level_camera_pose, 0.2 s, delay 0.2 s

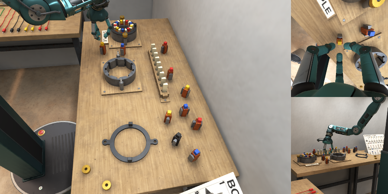R -203 549 829, 0 100 0, 64 0 -77, 27, tips 0 -22 152, 19 11 152, -19 11 152. Base. Camera 665, 4 78 62, 100 -5 0
R449637457500600500564500423027t500500500i500500500m500500500 B500500500

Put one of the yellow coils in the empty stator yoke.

R450641457500600500563500422028t500499501
